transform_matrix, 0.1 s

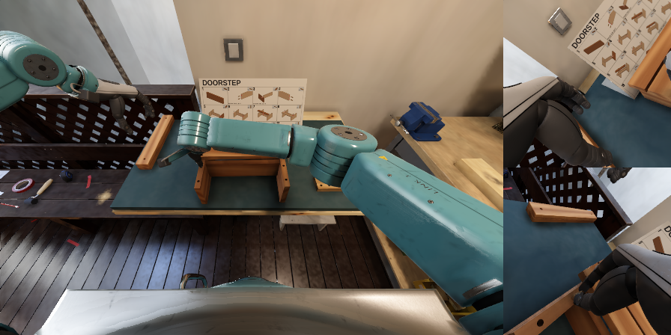R 471 170 163, 0 0 -100, 91 42 0, 0, tips 15 38 124, 16 57 125, 7 44 64. L 532 331 277, 0 0 -100, -95 32 0, 71, tips 15 -4 124, 21 -90 125, 4 -90 125. Base. Head 0 52. Camera 114 0 582, 62 0 -78, 0 -100 0
right matrix: -0.423 0.906 -0.001 0.471 0.906 0.423 0.001 0.170 0.001 0.000 -1.000 0.163; gripper: 0.000; thumb: 0.015 0.038 0.124; index: 0.016 0.057 0.125; middle: 0.007 0.044 0.064
left matrix: -0.317 -0.948 0.003 0.532 -0.948 0.317 -0.005 0.331 0.004 -0.004 -1.000 0.277; gripper: 0.071; thumb: 0.015 -0.004 0.124; index: 0.021 -0.090 0.125; middle: 0.004 -0.090 0.125
base: 0.000 0.000 0.000
head: -0.002 0.899

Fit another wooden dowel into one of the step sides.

right matrix: -0.423 0.906 -0.002 0.470 0.906 0.423 0.000 0.170 0.001 -0.002 -1.000 0.161; thumb: 0.015 0.037 0.124; middle: 0.006 0.044 0.064
left gripper: 0.072; middle: 0.004 -0.091 0.125
head: 0.000 0.897
